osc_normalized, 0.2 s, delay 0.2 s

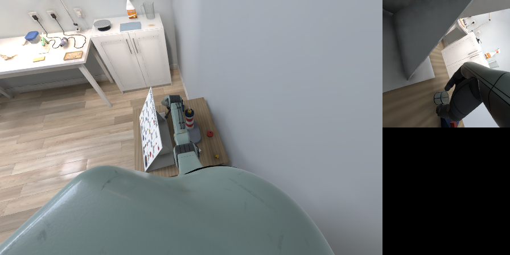R 558 547 791, 34 -5 -94, 12 99 0, 25, tips 20 25 149, 20 87 150, 8 52 90, -13 48 80. Base. Head 35 58. Camera 87 40 1609, 44 30 -85, 57 -82 0

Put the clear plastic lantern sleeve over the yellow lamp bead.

[0.000, 0.000, 0.000, 0.000, 0.000, 0.000, 0.69, 0.000, 0.032, 0.000, 0.002, -0.029, 0.000, 0.000, 0.000, 0.000, 0.000, 0.000, 0.000, 0.000, 0.000, 0.000, 0.000, 0.000]
